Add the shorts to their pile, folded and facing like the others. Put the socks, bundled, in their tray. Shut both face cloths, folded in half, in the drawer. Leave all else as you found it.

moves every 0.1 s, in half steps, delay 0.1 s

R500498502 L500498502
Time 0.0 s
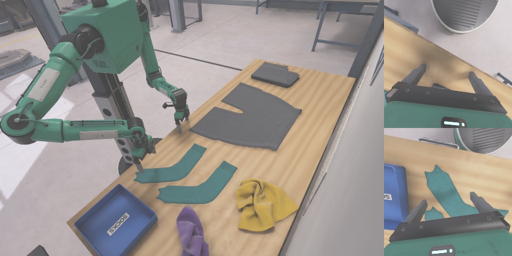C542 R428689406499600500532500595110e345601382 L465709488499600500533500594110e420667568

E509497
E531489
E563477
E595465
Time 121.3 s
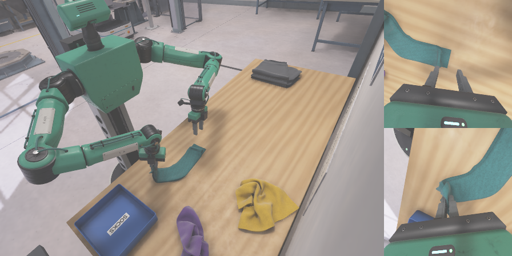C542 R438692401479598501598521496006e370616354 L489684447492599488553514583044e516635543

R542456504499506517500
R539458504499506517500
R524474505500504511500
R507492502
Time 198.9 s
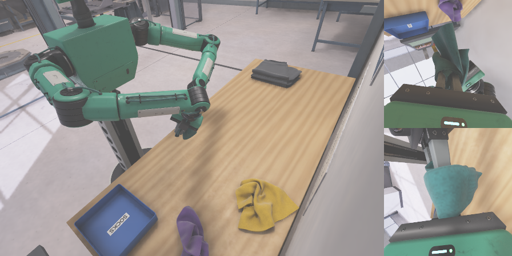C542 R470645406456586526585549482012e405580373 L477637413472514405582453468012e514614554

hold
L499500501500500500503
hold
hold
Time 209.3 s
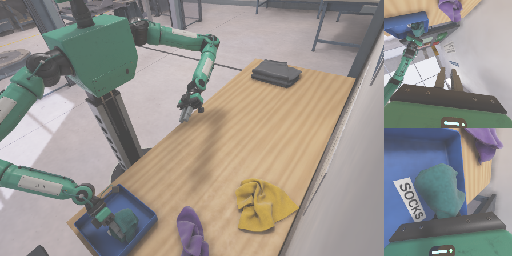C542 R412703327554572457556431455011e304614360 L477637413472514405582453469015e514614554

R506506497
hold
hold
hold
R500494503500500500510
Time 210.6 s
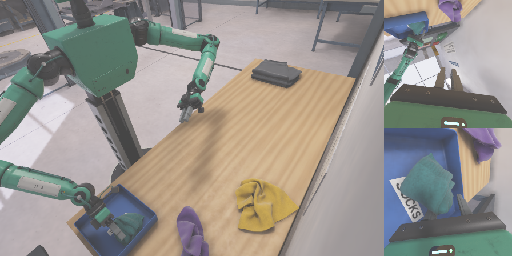C542 R411700328554572456556430455049e299615363 L477637413472514405582453469015e514614554

R471468513
R473468512
R476468512500498503500
R484468512507494513500
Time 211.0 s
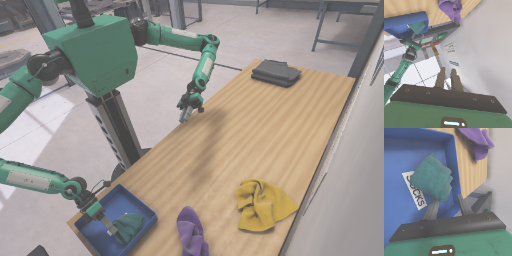C542 R405693330554572457556431455049e293609363 L477637413472514405582453469015e514614554

R493466512515492522500
R498462513518490527500
R498462516519488529500
R497464517520488528500
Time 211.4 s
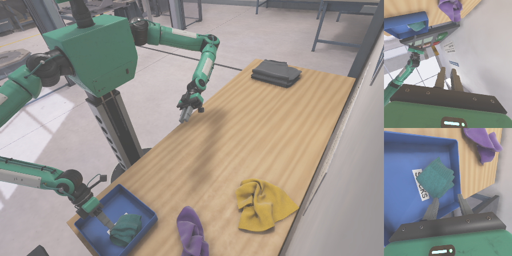C542 R404685333542586470571449452049e295603361 L477637413472514405582453469015e514614554

R497464514519490526500
R497462514518490527500
R497464514516488526500
R498476510511492517500
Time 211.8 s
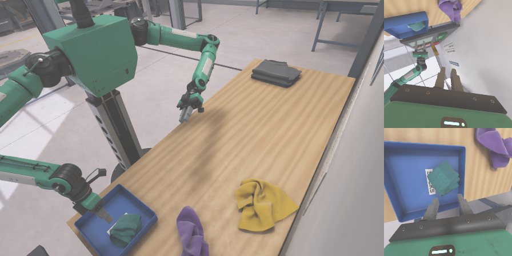C542 R403678335525596486584471453049e300601358 L477637413472514405582453469015e514614554

hold
hold
hold
R510520507503490509521
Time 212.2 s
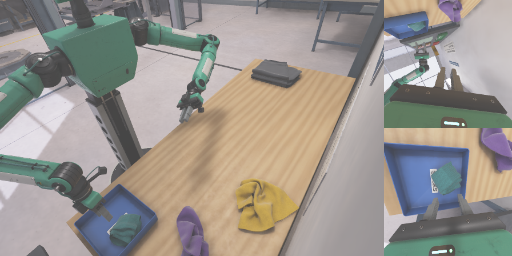C542 R403677336523597488585474454049e301601358 L477637413472514405582453469015e514614554

R521542511506478519540e557526485
R525550509508474520500
R525546506506472521526
R522546509506472521500
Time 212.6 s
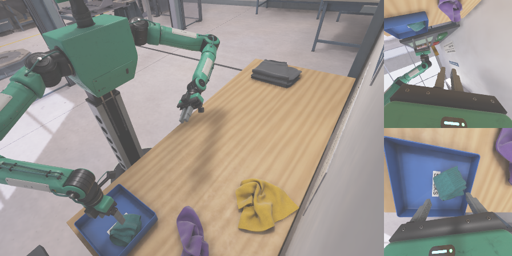C542 R408687337509599496595490470108e314608355 L477637413472514405582453469015e514614554

R520544509506476519500
R511544506504486513500
R503542503
R499542501
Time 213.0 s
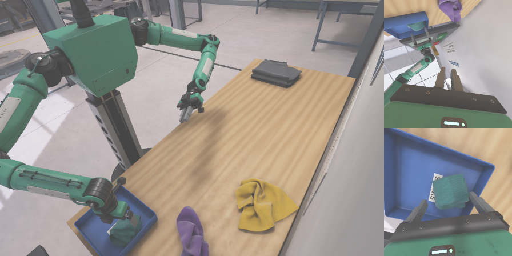C542 R411697338500600500598500481108e323613355 L477637413472514405582453469015e514614554

R497542503
R499542501
R499538501e518514502
R500522503
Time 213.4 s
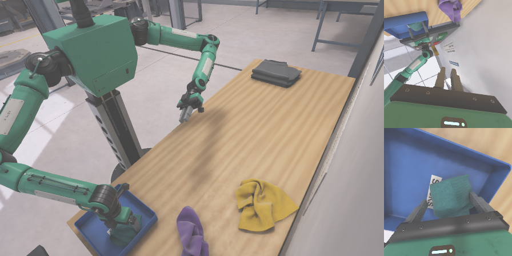C542 R410707338500600500598500481108e325617356 L477637413472514405582453469015e514614554

hold
R499500501
hold
hold
hold
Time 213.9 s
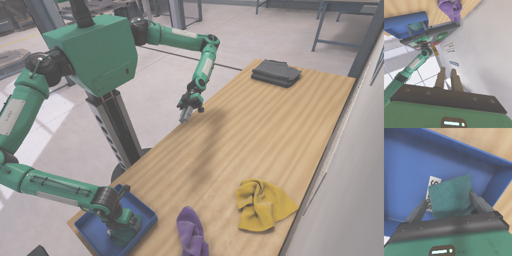C542 R411708338500600500598500481108e326617356 L477637413472514405582453469015e514614554

hold
R501498501500500500491
R504498502500500500483
R504498502
R504498502500500500490
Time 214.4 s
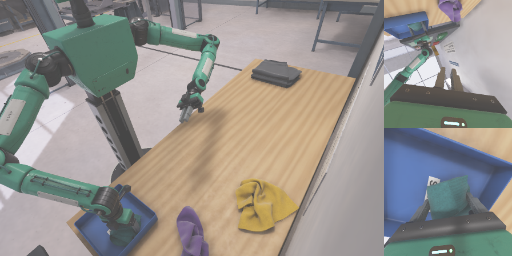C542 R411708338500600500598500481091e326617356 L477637413472514405582453469015e514614554

R506498500500500500490
R506498500500500500492
R506498500
R504498502500500500491
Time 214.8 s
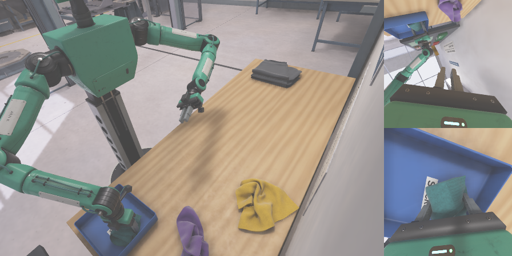C542 R413708338500600500598500481074e327618356 L477637413472514405582453469015e514614554

R504498502
R504498502500500500492
R506498500
R506498500499500501490
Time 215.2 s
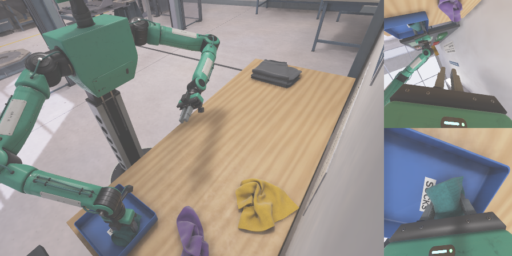C542 R414708338500600500598500481057e329618356 L477637413472514405582453469015e514614554

R506498500
R504500502
hold
R501498501
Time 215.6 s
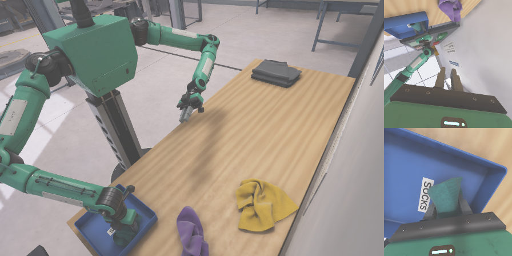C542 R415708337500600500598500481048e330618356 L477637413472514405582453469015e514614554

hold
R501498501501500499503
hold
hold
R499498501497500500497
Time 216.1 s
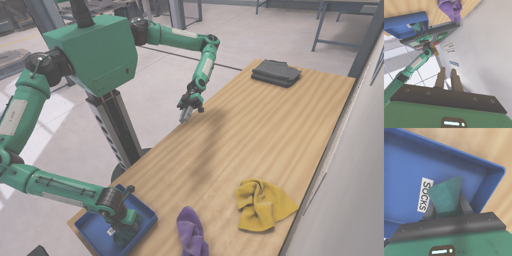C542 R415708337500600501598500481051e330618356 L477637413472514405582453469015e514614554

hold
R497498503500500500500
R499500501500500500509
R499498501
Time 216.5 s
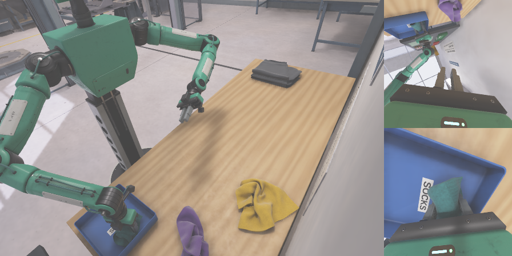C542 R415708337500600500598500481056e330618356 L477637413472514405582453469015e514614554

R500498503500500500509
R500496503
R500496503500500500508
R499496501
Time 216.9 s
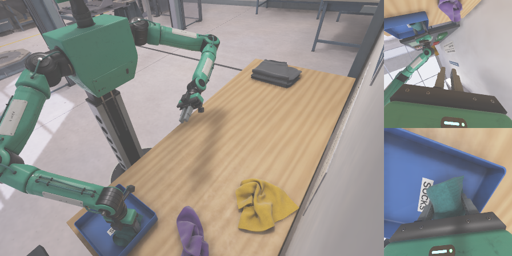C542 R415708337500600500598500481073e330618356 L477637413472514405582453469015e514614554

R499496501
R499496501500500500497
hold
hold
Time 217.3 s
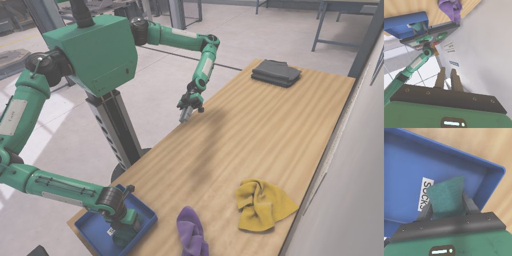C542 R415707337500600500598500481070e330618355 L477637413472514405582453469015e514614554

R499498501500500500504
R499484501
R500466503
R500454503
R499450501
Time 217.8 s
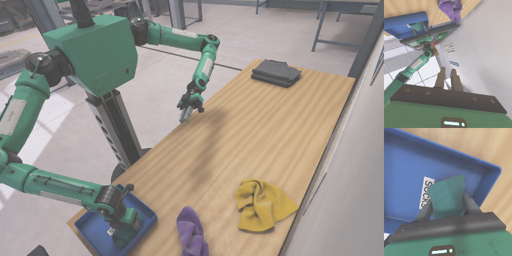C542 R415703337500600500598500481074e328616355 L477637413472514405582453469015e514614554

R499450501
R499452501
R494446503
R486438505500500500496e480470494
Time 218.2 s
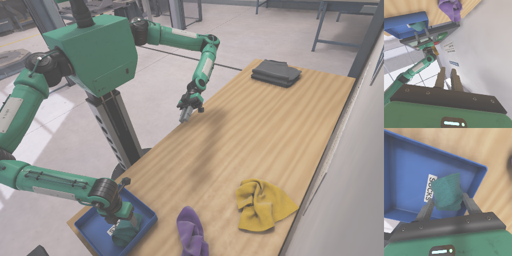C542 R415691337500600500598500481074e325612354 L477637413472514405582453469015e514614554

R479432504e478466494
R479430504
R486448502
R493478501
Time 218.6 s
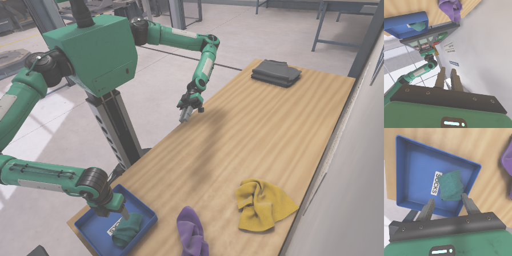C542 R411678338500600500598500481070e320605353 L477637413472514405582453469015e514614554

hold
hold
hold
hold
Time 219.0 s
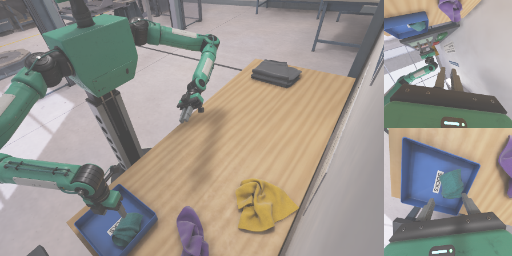C542 R410677338500600500598500481070e320605353 L477637413472514405582453469015e514614554

L499498501501500504500
L497496500501500510500
L499494499502500517500
L499492496503498524500
L499490496505498531500
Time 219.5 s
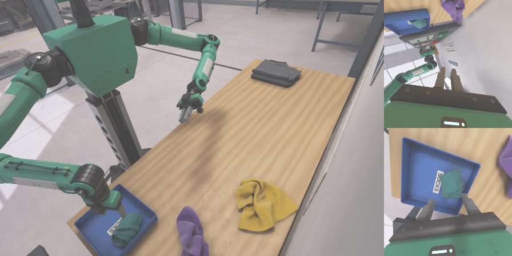C542 R410677338500600500598500481070e320605353 L477636412471513405587462468015e514614553

L497488494506498538500
L500484492506498544500
L502484490507498551500
L503480489508498558500
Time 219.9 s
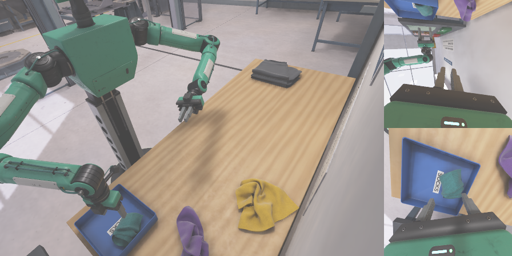C542 R410677338500600500598500481070e320605353 L477634410470508405595492469015e514614551

L506478486508498564500
L510474485509496568500
L513470482509496574500e502496479
L518470481507496581500e505490476
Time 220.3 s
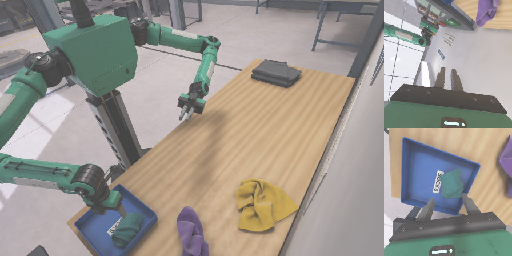C542 R410677338500600500598500481070e320605353 L479629406470500404587541473015e514614548

L526468478506496585500e504494477
L533468477506496588500e501500477
L539468477505496594500e501498475
L545470477504496598500e501498475
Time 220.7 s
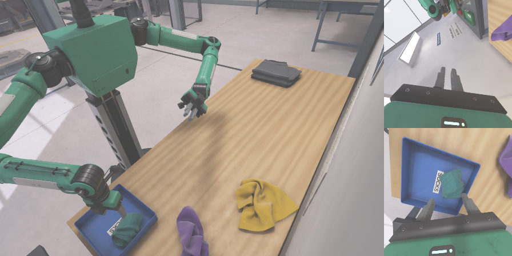C542 R410677338500600500598500481070e320605353 L485622400478487403542588479015e515614543

L555472476501494600500e501498475
L562476478499492605500e499498473
L567484478497492607500e499498473
L574492480494490607500e498500472
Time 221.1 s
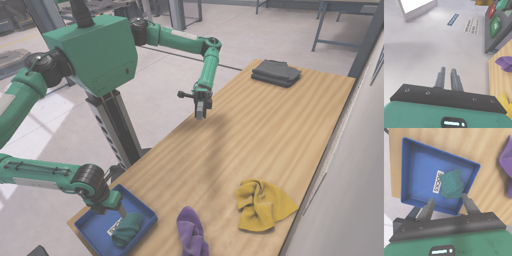C542 R410677338500600500598500481070e320605353 L498617395498479402467593480015e515613538

L577500483491488610500e498500472
L580508486488486610500e498498472
L580518488485484610500e498496469
L579528494482480610500e497498470
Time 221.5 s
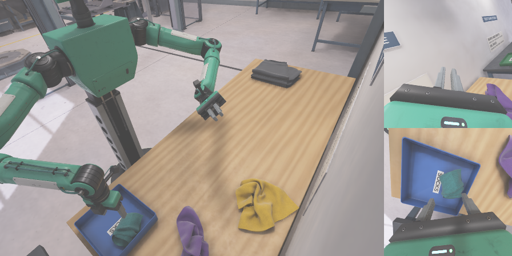C542 R410677338500600500598500481070e320605353 L518619390529483406409526467015e514612532

L575538498479476610500e495502472
L568548502478474608500e497498470
L563556506477470604500e497494470
L553562510477466601500e495496469
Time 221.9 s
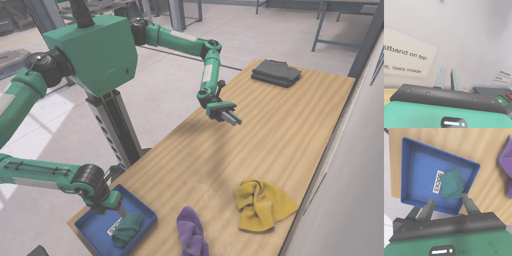C542 R410677338500600500598500481070e319605353 L532628389552501414423456453015e514612527

L541566514477462598500e495496469
L531570518477458593500e495496472
L519572520479456588500e495494469
L512570524479452586500e495492472
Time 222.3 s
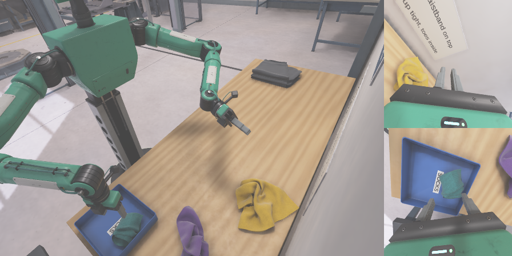C542 R410677338500600500598500481070e319605353 L540644392565531430489413452015e513611522

L508562526479446583500e494494470
L505552526478440579500e494490467
L501544524478438573500e494488467
L496536525479436569500e494490470
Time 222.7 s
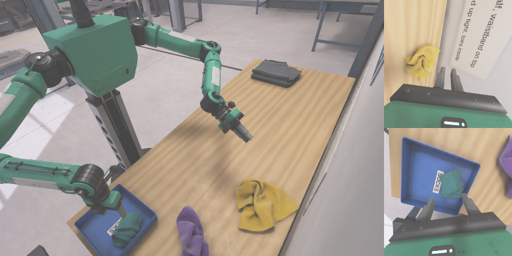C542 R410677338500600500598500481070e319605353 L542658397561563453565426484015e512609516

L491530525482436563500e494490470
L484524521484440556500e494490470
L480516519487442551500e494490473
L474514516491446546500e492492474
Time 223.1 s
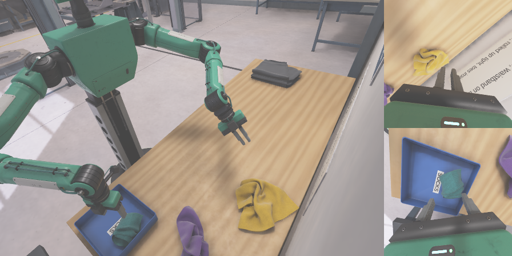C542 R410677338500600500598500481070e319605353 L540663401549581468587457524015e511607511

L473510515494450541500e491498476
L473506512496454537500e492494477
L473504509498460532500e492494480
L476500509498464527500e494496481
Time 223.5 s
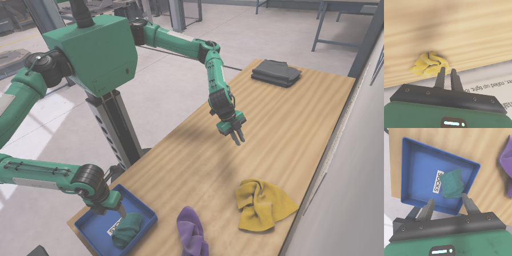C542 R410677338500600500598500481070e319605353 L534666404532593480580484558015e510605507

L476498509498470524500e496494484
L480498508499476520500e496494484
L484498507501480516500
L487498504500486511500
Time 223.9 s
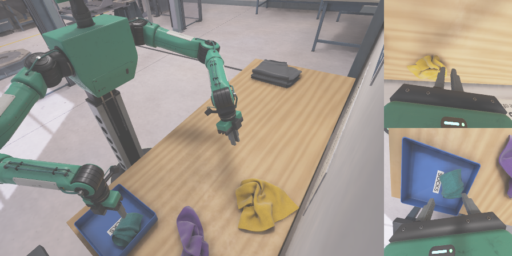C542 R410677338500600500598500481070e319605353 L529666405520597486567497574015e509604505

L491498503501492507500
L496498504500496503500
hold
hold
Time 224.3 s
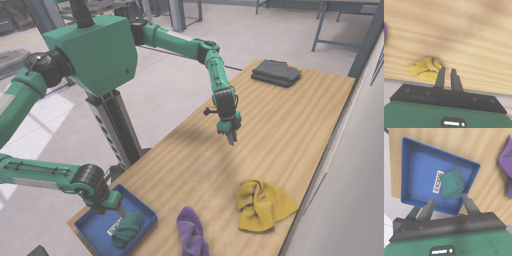C542 R410677338500600500598500481070e319605353 L527666405516598487562500578015e509605505

hold
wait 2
L501498504
hold
hold
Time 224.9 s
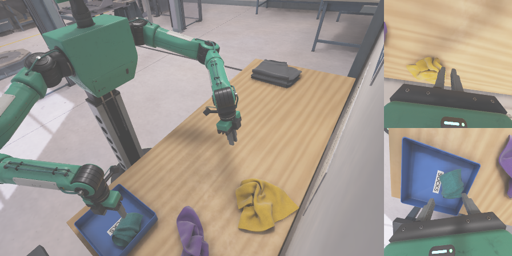C542 R410677338500600500598500481070e319605353 L528666405517598487563500578015e509605505

hold
R526484514497486500497 L500498503500500500507
R554470523494472500500 L500498503500500500514
R566466529494468500500
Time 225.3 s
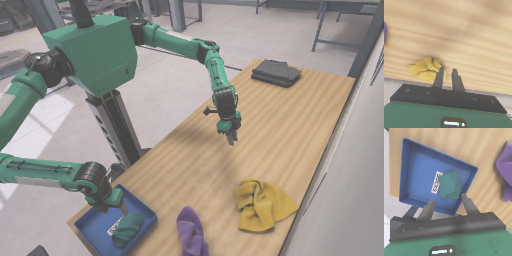C542 R416674340500600498600499491067e324605352 L528666405517598487563500578029e509605505

R564468528494470500496 L501498504500500500508
R564466528494470500500
R563466529494470500497e564492495 L497496503500500500507
R564470528493470498500
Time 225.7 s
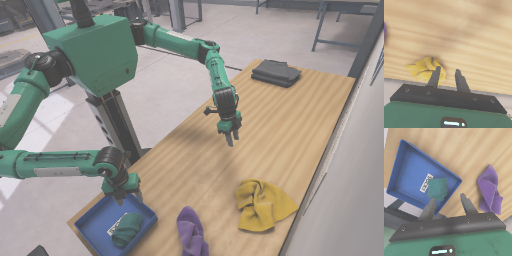C542 R431667345501600495599500515060e337605351 L528666405517598487563500578044e509604505

R567474528493470498497
R574482529493468498500
R581490531492468497497
R584498531493468496500
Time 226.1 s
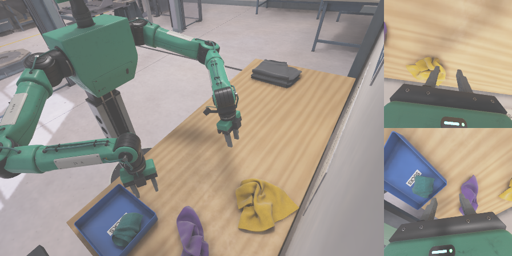C542 R447664351505599490592500538054e351605352 L528666405516598487563500578044e509604505

R585500530493470496497
R587502528492470494500e577500518
R587502531493468493497
R587502531492468494500
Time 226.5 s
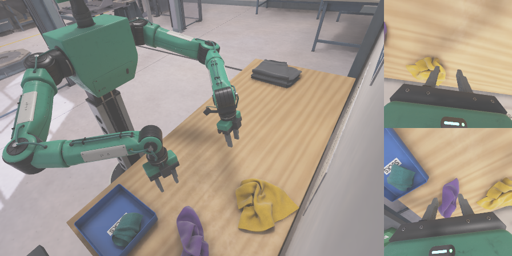C542 R467664357511599487580499560048e367606355 L528666405516598487563500578044e509604505

R587502531492470494496
R587500531493468496500
R580500527493470496500
R548500519496482496500
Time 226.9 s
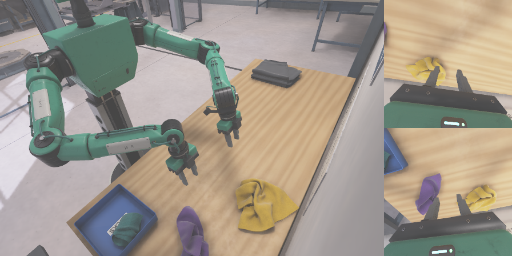C542 R486665363517597485564500577044e383606362 L528666405516598487563500578044e509604505

hold
R496498501
hold
hold
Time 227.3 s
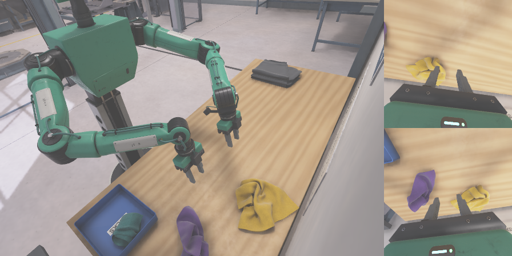C542 R488665364519597485562500578044e384607363 L528665405516598487563500578044e509604505

hold
R501496507503514500500 L506496500499500499500
R502494511507528502500e521496511 L511494500496500496500
R502492514507534502500 L514492500495502494500
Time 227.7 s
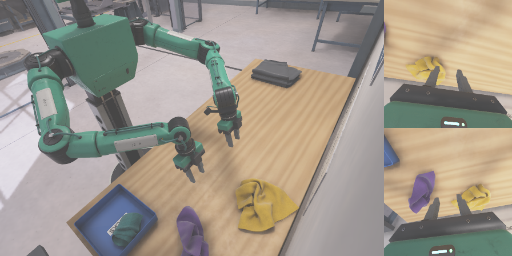C542 R488665365516598486572498569044e386606363 L530665405518597485563500578044e510604506

R502492514506534503500 L516494499495502494500
R502494514506534503500 L516492499495500494500
R504494516507532502503 L516492499496500496503
R502492514508532503500 L516492499496500496500
